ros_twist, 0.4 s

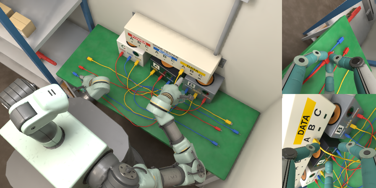R 523 -112 247, 75 9 -65, -65 -2 -76, 44, tips 0 -30 146, 26 15 146, -26 15 146. L 308 324 68, -1 67 -74, -1 74 67, 6, tips 0 8 145, 13 -4 146, -11 -4 146. Base. Camera 60 -323 1372, 27 26 -93, 63 -77 -3

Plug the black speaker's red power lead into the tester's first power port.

right_twist: {linear: {x: -0.042, y: -0.196, z: -0.013}, angular: {x: -0.04, y: -0.04, z: -0.67}}
right_gripper: {position: 0.045}
right_thumb: {thumb_x: 0.000, thumb_y: 0.000, thumb_z: 0.000}
right_index: {index_x: 0.000, index_y: 0.000, index_z: 0.000}
right_middle: {middle_x: 0.000, middle_y: 0.000, middle_z: 0.000}
left_twist: {linear: {x: 0.079, y: -0.050, z: 0.162}, angular: {x: 0.03, y: -0.03, z: -0.68}}
left_gripper: {position: 0.000}
left_thumb: {thumb_x: 0.000, thumb_y: 0.000, thumb_z: 0.000}
left_index: {index_x: 0.002, index_y: -0.002, index_z: 0.000}
left_middle: {middle_x: 0.000, middle_y: 0.000, middle_z: 0.000}
cmd_vel: {linear: {x: 0.000, y: 0.000}, angular: {z: 0.000}}
